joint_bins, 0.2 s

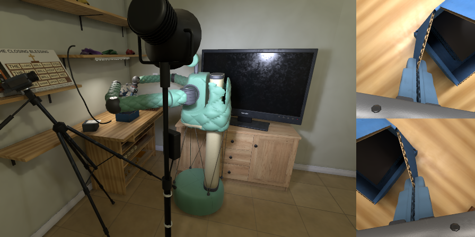R joints 95 50 -92 106 -91 71 4, 823 -199 992, 26 23 -94, 78 -62 6, 2. L joints 87 41 -81 105 81 -78 12, 821 95 991, 26 -23 -94, -78 -63 -6, 2. Torso joints 600. Base. Camera -241 1662 1458, 26 -91 -32, -96 -27 0

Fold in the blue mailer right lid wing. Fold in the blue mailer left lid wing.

128 128 127 138 111 127 175 0 128 127 127 137 112 125 173 0 128 128 128 128
